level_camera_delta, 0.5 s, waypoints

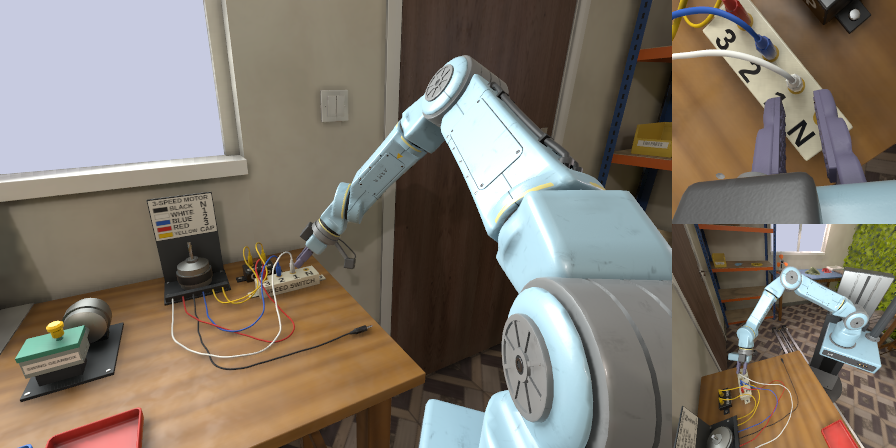R -97 367 738, -64 76 4, 7 1 100, 21. Base. Camera 431, -1 35 94, 100 3 0

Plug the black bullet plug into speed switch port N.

R561453434515480436500 B500500500
